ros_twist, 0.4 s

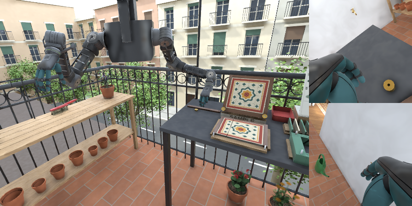R 556 -244 375, 0 0 -100, 100 0 0, 96, tips 15 -12 123, 21 106 124, 4 106 125, -13 107 122. L 68 531 66, 0 1 -100, -87 50 0, 42, tips 15 -18 124, 24 -75 125, 6 -75 125, -10 -40 66. Base. Camera 1209 273 533, -93 -10 -36, -8 99 -6

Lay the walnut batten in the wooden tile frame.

right_twist: {linear: {x: 0.000, y: 0.000, z: 0.000}, angular: {x: 0.00, y: 0.00, z: 0.00}}
right_gripper: {position: 0.096}
right_thumb: {thumb_x: 0.000, thumb_y: 0.000, thumb_z: 0.000}
right_index: {index_x: 0.000, index_y: 0.000, index_z: 0.000}
right_middle: {middle_x: 0.000, middle_y: 0.000, middle_z: 0.000}
right_ring: {ring_x: 0.000, ring_y: 0.000, ring_z: 0.000}
left_twist: {linear: {x: -0.098, y: 0.013, z: -0.044}, angular: {x: 0.00, y: 0.00, z: 0.00}}
left_gripper: {position: 0.042}
left_thumb: {thumb_x: 0.000, thumb_y: 0.000, thumb_z: 0.000}
left_index: {index_x: 0.000, index_y: 0.000, index_z: 0.000}
left_middle: {middle_x: 0.000, middle_y: 0.000, middle_z: 0.000}
left_ring: {ring_x: 0.000, ring_y: 0.000, ring_z: 0.000}
cmd_vel: {linear: {x: 0.000, y: 0.000}, angular: {z: 0.000}}
